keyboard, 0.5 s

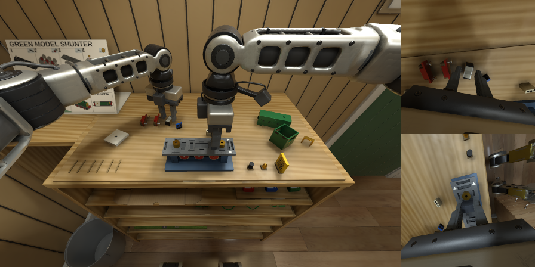R 38 284 268, 0 100 0, 0 0 -100, 25. L -120 353 442, 0 100 0, 95 0 -32, 32. Base. Head 0 45. Camera 394, 0 71 71, 100 0 0

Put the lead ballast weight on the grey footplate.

R> d1 f12 x6 L> f10
